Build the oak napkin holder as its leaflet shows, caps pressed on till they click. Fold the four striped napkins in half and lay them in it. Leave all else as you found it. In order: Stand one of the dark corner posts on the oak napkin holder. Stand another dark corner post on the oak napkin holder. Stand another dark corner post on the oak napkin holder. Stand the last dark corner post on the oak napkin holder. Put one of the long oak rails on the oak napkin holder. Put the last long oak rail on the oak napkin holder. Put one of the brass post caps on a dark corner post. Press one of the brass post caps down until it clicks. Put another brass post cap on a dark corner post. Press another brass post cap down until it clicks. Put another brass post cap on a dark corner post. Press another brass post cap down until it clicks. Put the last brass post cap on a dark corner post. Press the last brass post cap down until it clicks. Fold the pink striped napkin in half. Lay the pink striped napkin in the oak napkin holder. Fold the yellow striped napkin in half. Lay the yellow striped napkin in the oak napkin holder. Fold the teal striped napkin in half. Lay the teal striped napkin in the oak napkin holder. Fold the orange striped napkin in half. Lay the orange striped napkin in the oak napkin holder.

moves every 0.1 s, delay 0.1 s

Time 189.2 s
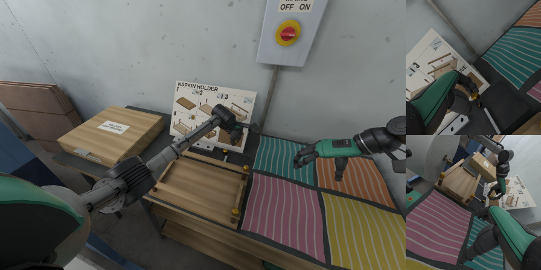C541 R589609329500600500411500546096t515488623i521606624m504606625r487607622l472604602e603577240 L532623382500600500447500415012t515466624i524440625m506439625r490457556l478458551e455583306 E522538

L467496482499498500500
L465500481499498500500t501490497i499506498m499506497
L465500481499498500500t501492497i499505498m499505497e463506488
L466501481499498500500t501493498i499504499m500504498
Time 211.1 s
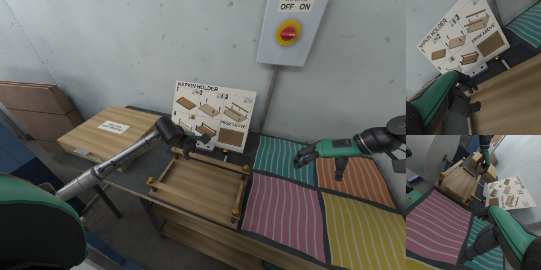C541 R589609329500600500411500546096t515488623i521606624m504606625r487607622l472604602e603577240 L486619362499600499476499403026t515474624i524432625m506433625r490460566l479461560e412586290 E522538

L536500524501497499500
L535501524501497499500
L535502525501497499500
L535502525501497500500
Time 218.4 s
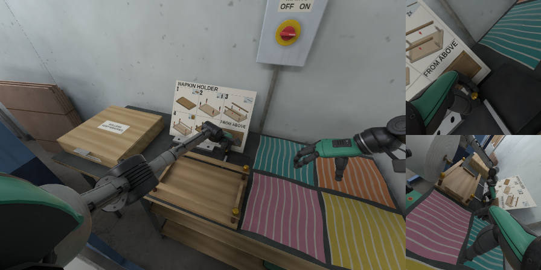C541 R589609329500600500411500546096t515488623i521606624m504606625r487607622l472604602e603577240 L524646390500600500444500417012t515466624i524439625m506439625r491460559l479460554e457583306 E522538

L500495500t501489497l500499498
L499492500r499499499
L499486499r499499499l500499499
L499479498
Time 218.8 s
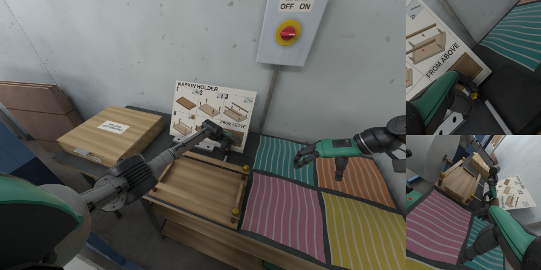C541 R589609329500600500411500546096t515488623i521606624m504606625r487607622l472604602e603577240 L524644390500600500444500417012t515466624i524439625m507439625r490459557l479459552e457582306 E522538

L499471498
L499465498i499504499r500499499
L499462498t501490497
L498462497
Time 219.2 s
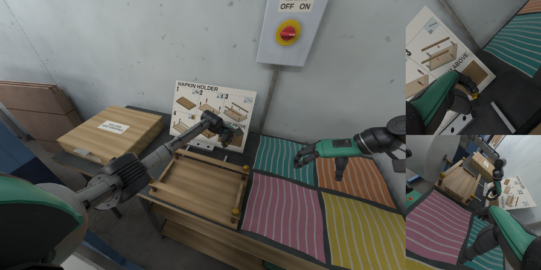C541 R589609329500600500411500546096t515488623i521606624m504606625r487607622l472604602e603577240 L524632389500600500444500417012t515466624i524439625m507439625r490458556l478459551e453582307 E522538

L491466496500499500500m499505498
L482473495500498500500t500491497r500499500
L471485494499497501500e472499498
L464494494499497500500
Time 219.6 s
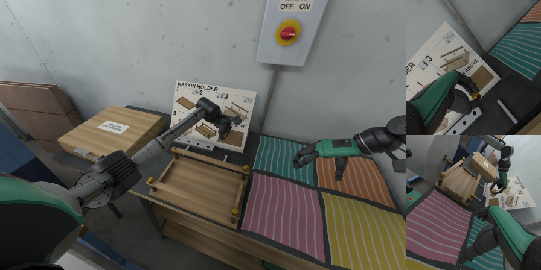C541 R589609329500600500411500546096t515488623i521606624m504606625r487607622l472604602e602577240 L519619387500600501445501416012t515466624i524439625m506439625r490457556l478459551e447581308 E522538

L460500493499496500500t501490497
L460501493499496500500t501489496i499506498m500506497
L460500493499496500500t501488496m500507497
L460499493500496500500
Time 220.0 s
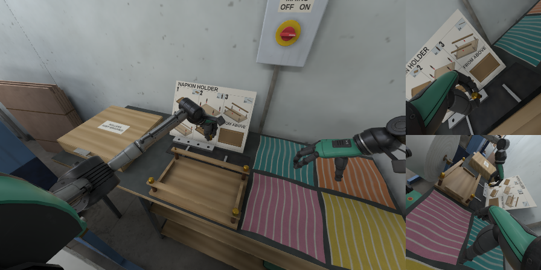C541 R589609329500600500411500546096t515488623i521606624m504606625r487607622l472604602e603577240 L503618385500600500450500413012t515466624i524439625m506439625r490457556l478459551e433582305 E522538

L460499493500496500500t501487496i499507498m500507497
L460500492499496500500t501486496
L460500493499496500500m500508497
L460500493499496500500
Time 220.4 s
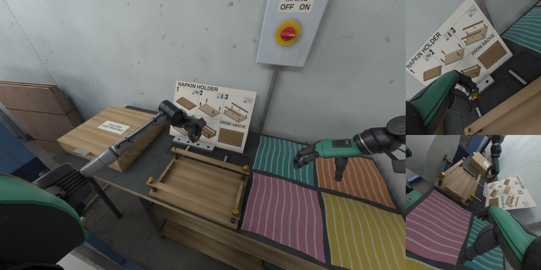C541 R589609329500600500411500546096t515488623i521606624m504606625r487607622l472604602e603577241 L487618382500600500455500410012t515466624i524439625m506439625r490457556l478459551e420582299 E522538

L460500493500496501500t501487496m500507497
L462500493500496501500t501488496i498506498
L469502494500496500500t501489497i499505499m500506498
L478504496t501490497
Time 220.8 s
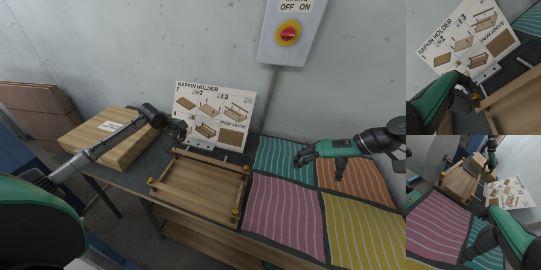C541 R589609329500600500411500546096t515488623i521606624m504606625r487607622l472604602e603577241 L471618379500600501461500408012t515466624i524439625m506439625r490457556l478459551e407579293 E522538

L489506498499499500500t501491497m500505498
L496505500t501492497i499504498m500505498
L500505500t500493498m500504498
L501503500t500494499i499503499
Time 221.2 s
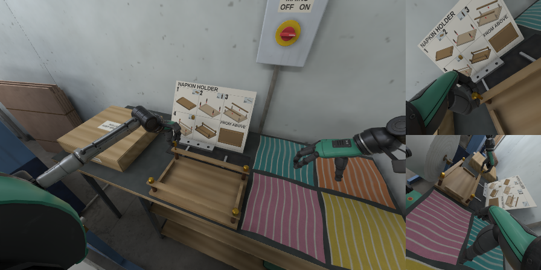C541 R589609329500600500411500546096t515488623i521606624m504606625r487607622l472604602e603577240 L466620378500600500462500407012t515466624i524439625m506439625r490457556l478459551e403577290 E522538

Lt501490498i499504499m500505498
Lt502486495i499506498m500507497
Lt501487496m500506498
Lt501490497i499504499m499505498
